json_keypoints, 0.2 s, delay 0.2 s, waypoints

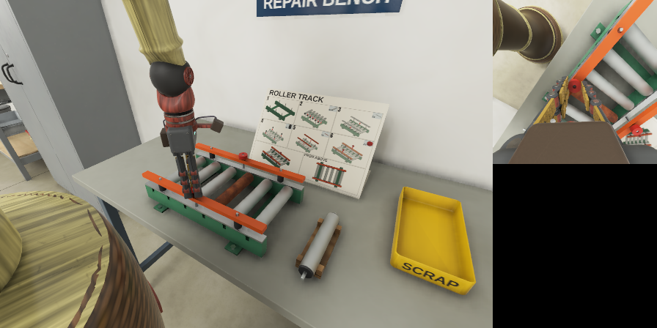R 401 198 126, 1 0 -100, 58 81 0, 27. Camera 174 -271 498, 56 64 -52, 74 -67 -3
{"arm": {"points": [400.1, 198.7, 246.3, 387.6, 179.1, 126.3, 415.1, 217.8, 126.5]}}

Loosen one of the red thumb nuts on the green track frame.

{"arm": {"points": [398.5, 197.0, 245.8, 407.5, 169.5, 125.8, 390.8, 224.6, 125.7]}}
